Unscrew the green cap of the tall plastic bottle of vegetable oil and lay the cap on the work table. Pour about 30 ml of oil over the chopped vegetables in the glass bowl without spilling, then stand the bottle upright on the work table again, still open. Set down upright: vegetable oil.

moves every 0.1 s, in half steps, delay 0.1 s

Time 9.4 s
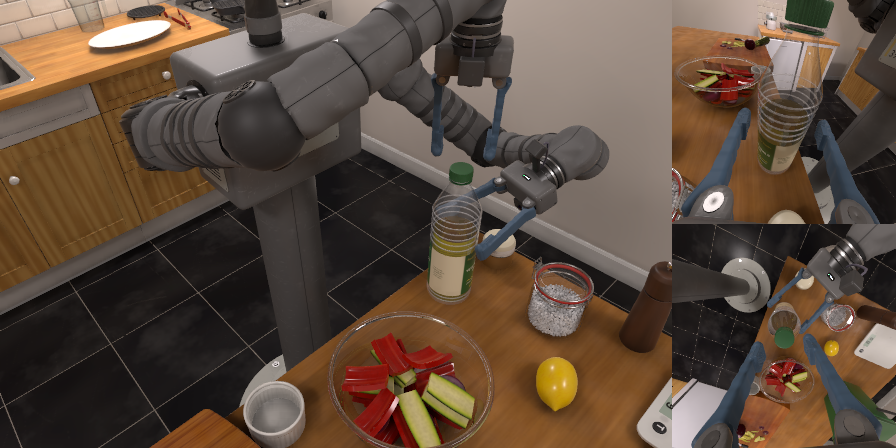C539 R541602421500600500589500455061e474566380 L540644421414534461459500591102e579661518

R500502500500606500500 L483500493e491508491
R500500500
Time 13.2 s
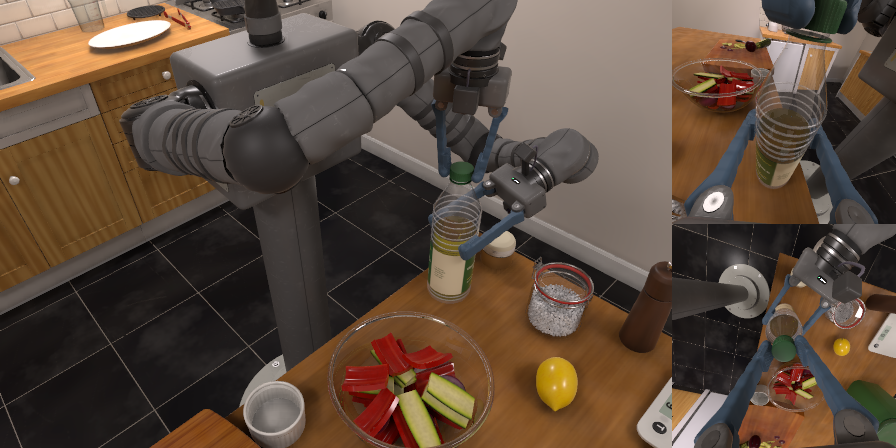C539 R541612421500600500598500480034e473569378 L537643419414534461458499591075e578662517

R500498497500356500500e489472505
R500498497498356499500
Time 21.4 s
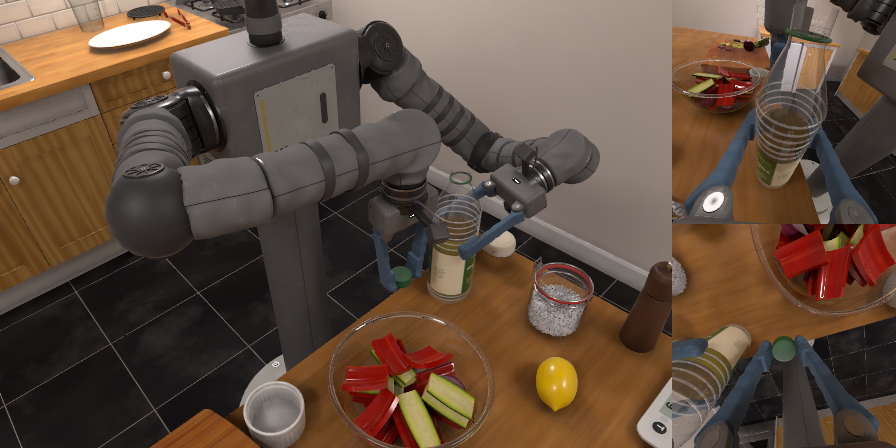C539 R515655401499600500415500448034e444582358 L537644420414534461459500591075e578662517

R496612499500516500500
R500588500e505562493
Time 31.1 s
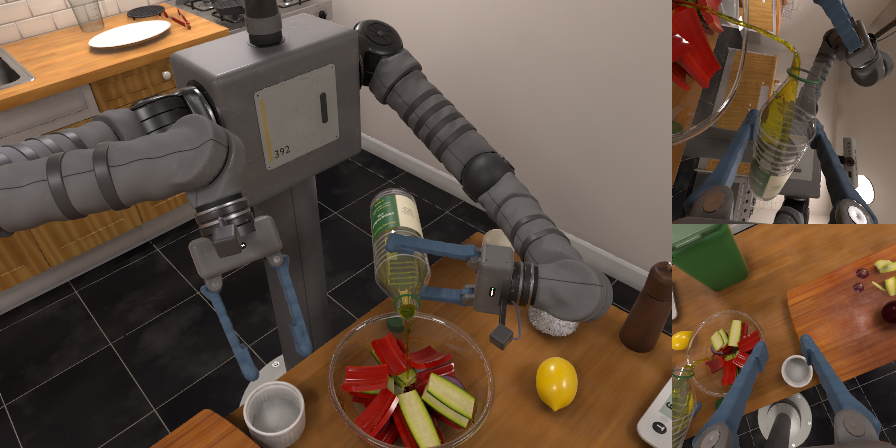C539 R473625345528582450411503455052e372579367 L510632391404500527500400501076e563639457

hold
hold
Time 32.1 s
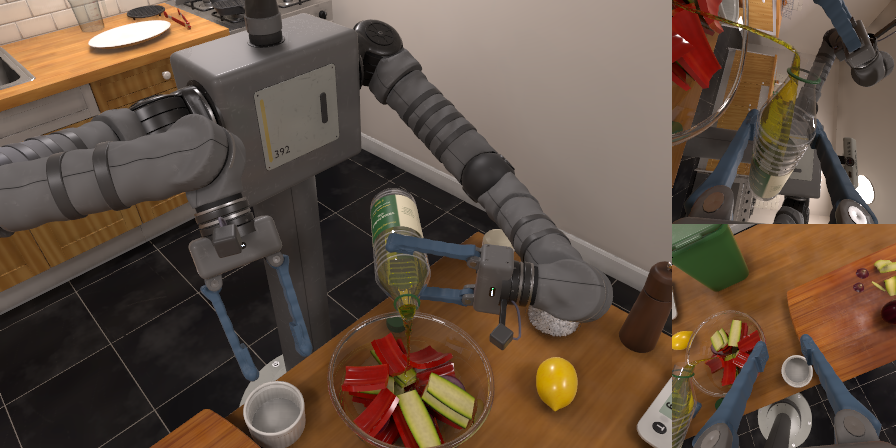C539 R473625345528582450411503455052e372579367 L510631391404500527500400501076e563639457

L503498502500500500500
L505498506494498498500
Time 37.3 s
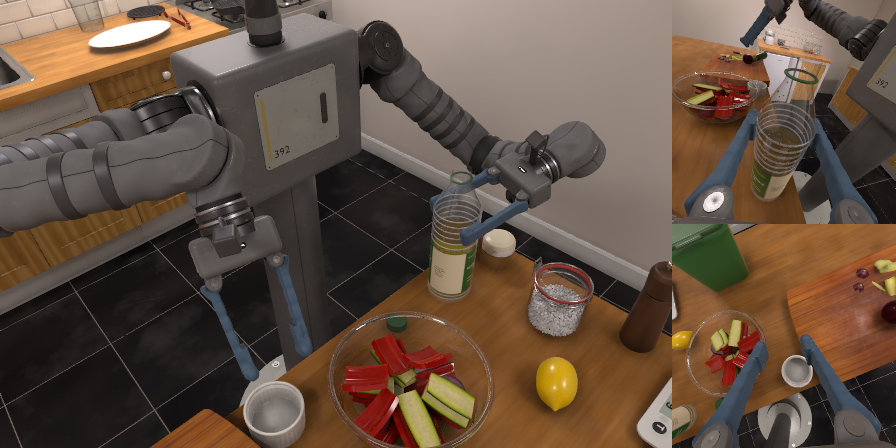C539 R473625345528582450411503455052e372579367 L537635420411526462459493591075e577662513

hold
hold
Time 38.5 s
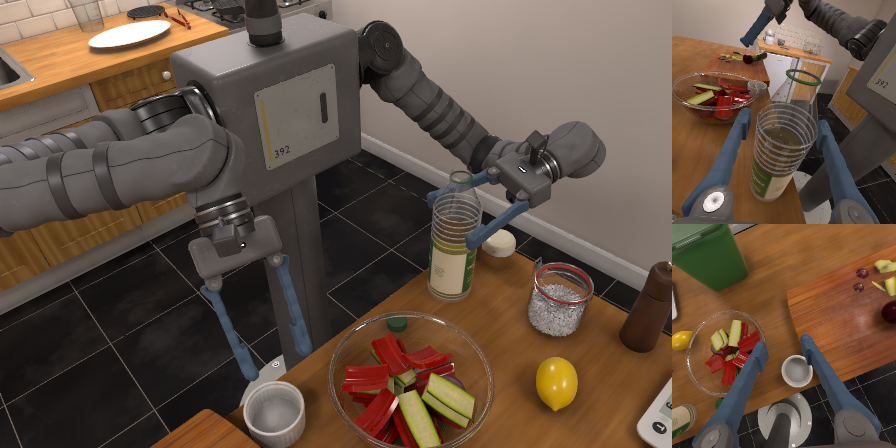C539 R473625345528582450411503455052e372579367 L537635420411526462459494591100e577662513

L522502511
L541500519
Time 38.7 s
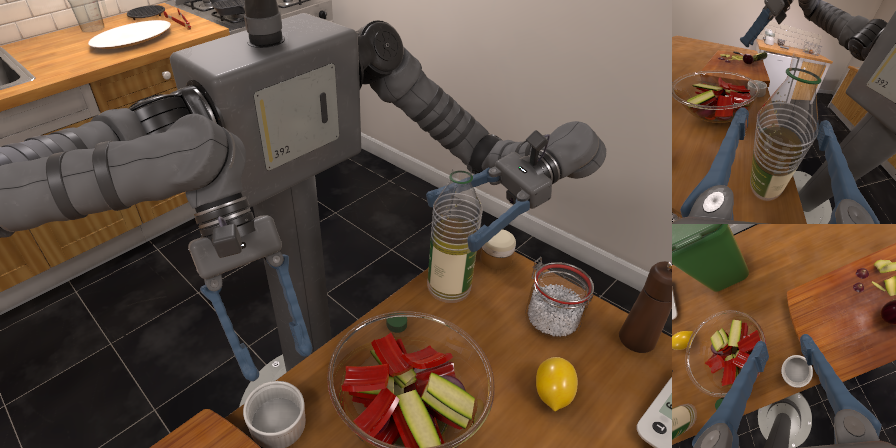C539 R473625345528582450411503455052e372579367 L538635420411526462459494591109e578662514

L562498527
L579492534
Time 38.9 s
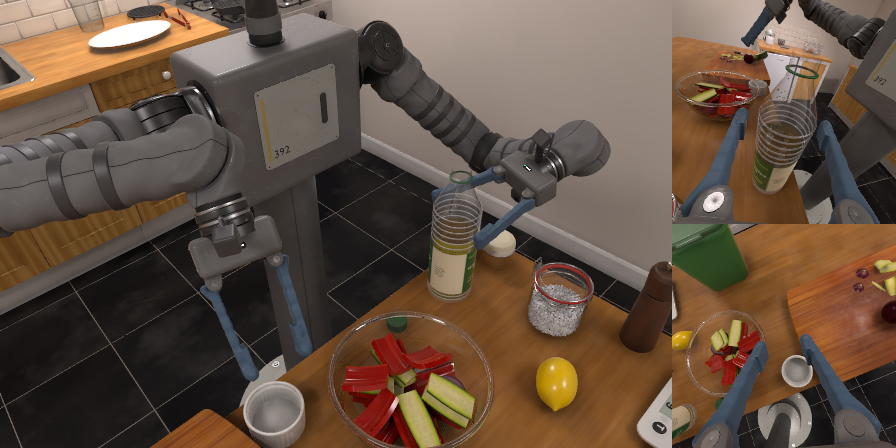C539 R473625345528582450411503455052e372579367 L542635422411526462459494591109e579660516

L593486541
L596478544e536456533
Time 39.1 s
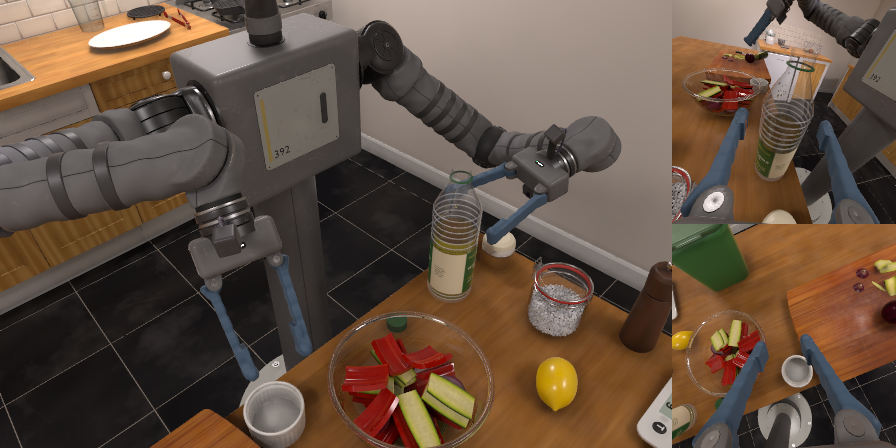C539 R473625345528582450411503455052e372579367 L549634425411526462459494591109e582657519

L592472543e535456527
L579472537
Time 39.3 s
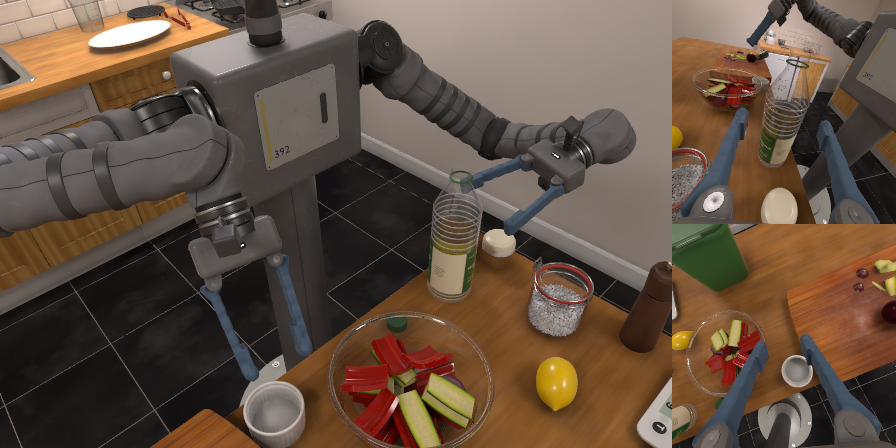C539 R473625345528582450411503455052e372579367 L557632429411526461459494591109e585654522

L561476528
L541484519
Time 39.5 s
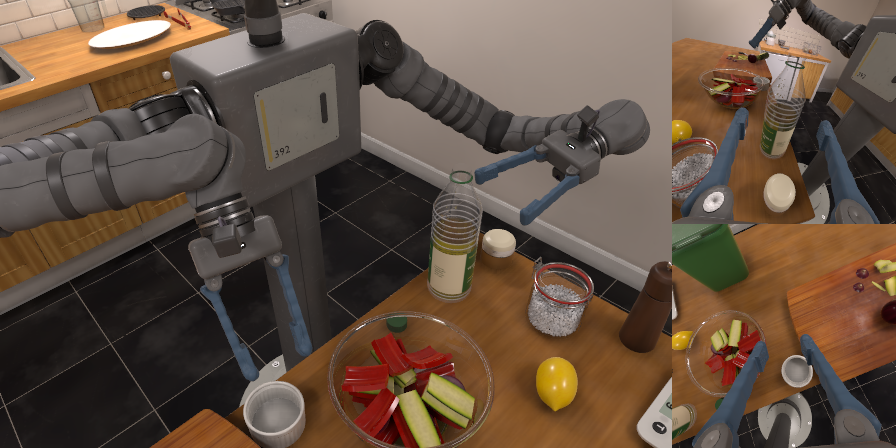C539 R473625345528582450411503455052e372579367 L563630431411526461459494591109e587651523

hold
L509496504
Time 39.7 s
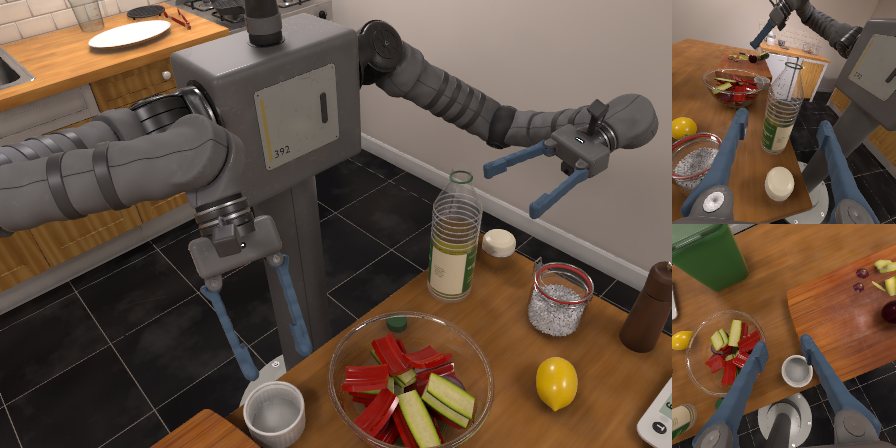C539 R473625345528582450411503455052e372579367 L565629432411526462459494591109e588649524

hold
hold
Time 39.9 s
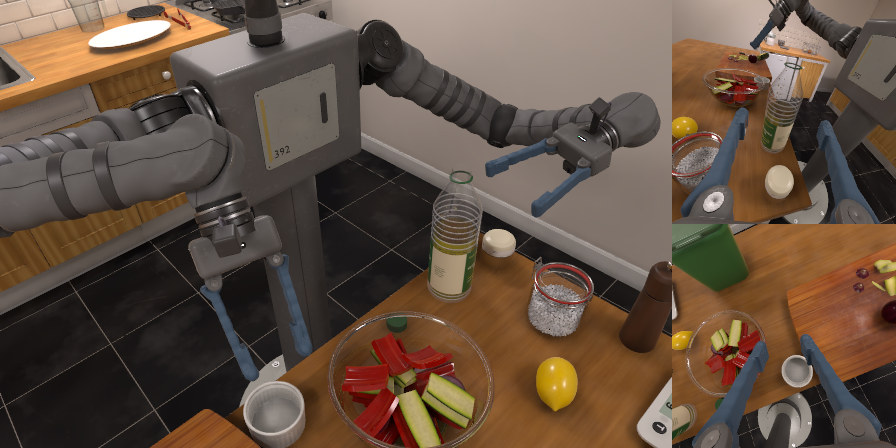C539 R473625345528582450411503455052e372579367 L565629433411526462459494591109e588649524

hold
hold
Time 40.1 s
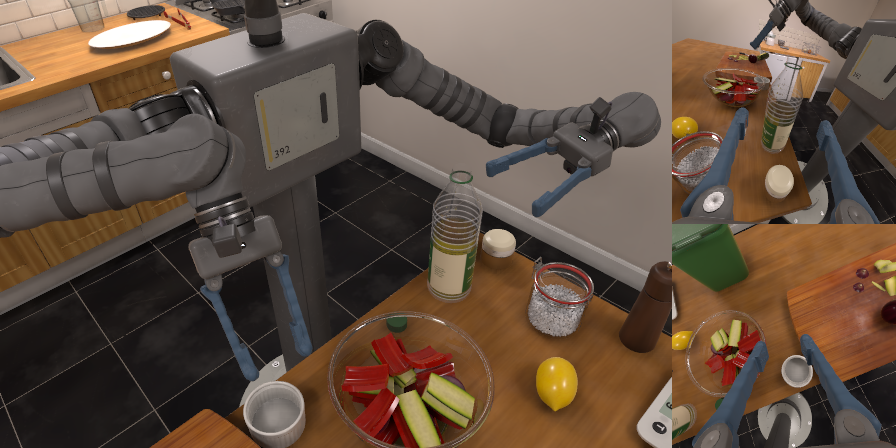C539 R473625345528582450411503455052e372579367 L565629433411526462459494591109e588649524

hold
hold
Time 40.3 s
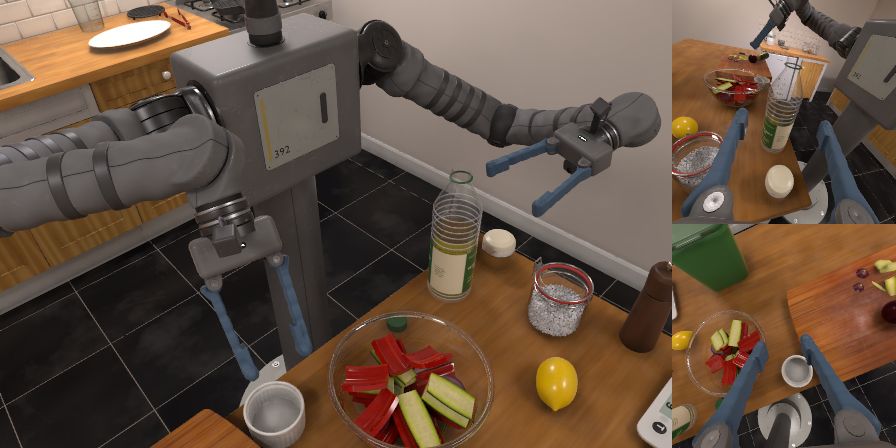C539 R473625345528582450411503455052e372579367 L565629433411526462459494591109e588649524

hold
hold
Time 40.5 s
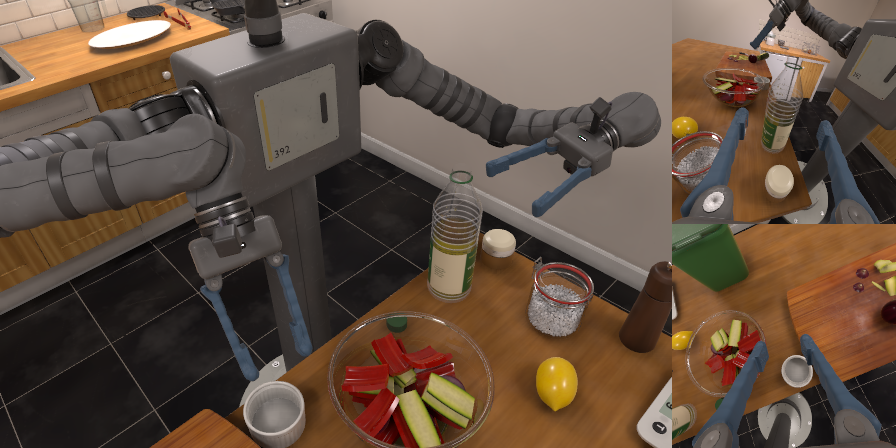C539 R473625345528582450411503455052e372579367 L565629433411526462459494591109e588649524

hold
hold
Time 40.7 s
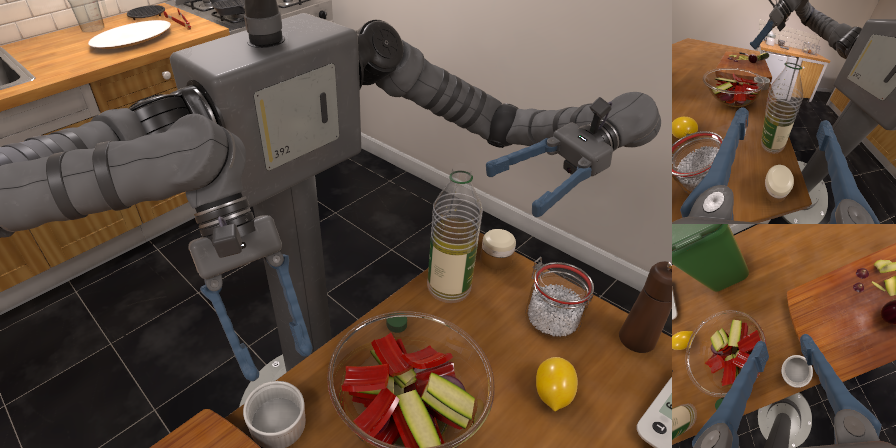C539 R473625345528582450411503455052e372579367 L565629433411526462459494591109e588649524

hold
hold
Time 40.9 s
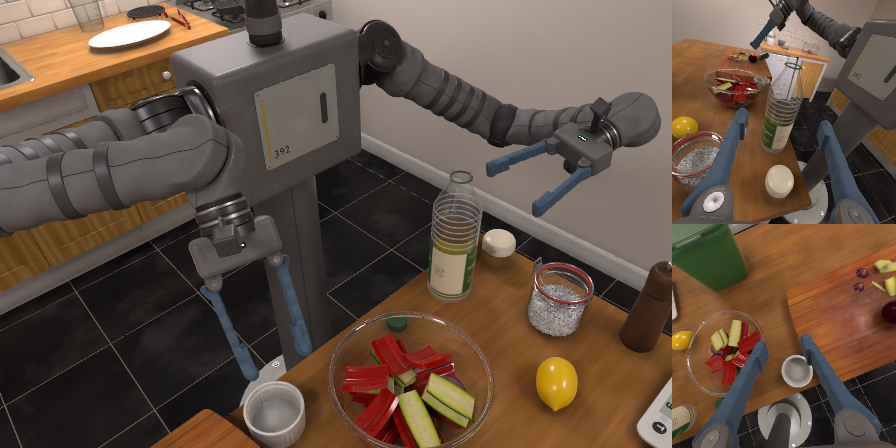C539 R473625345528582450411503455052e372579367 L565629433411526462459494591109e588649524

hold
hold
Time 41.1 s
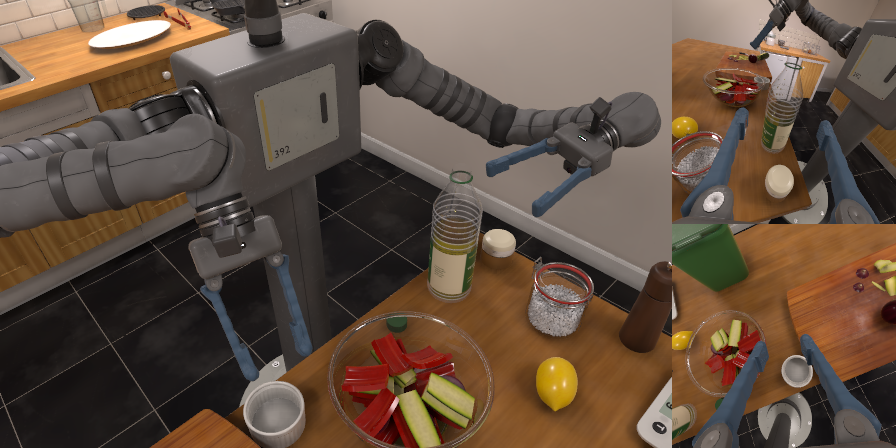C539 R473625345528582450411503455052e372579367 L565629433411526462459494591109e588649524

hold
hold
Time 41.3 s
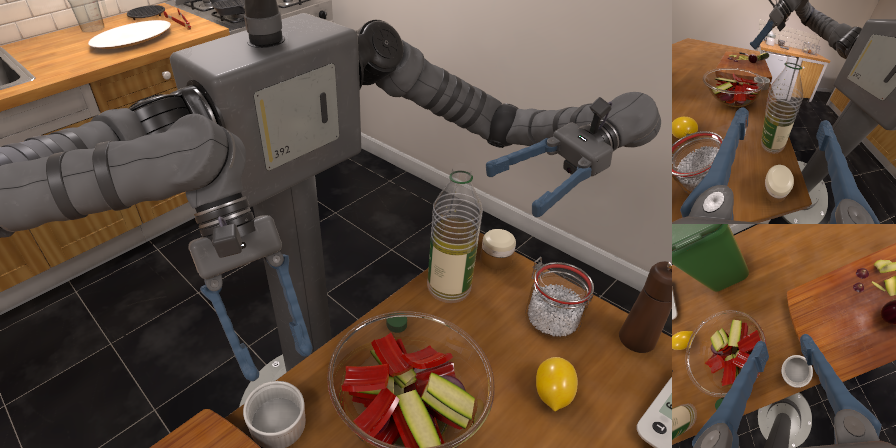C539 R473625345528582450411503455052e372579367 L565629433411526462459494591109e588649524

done
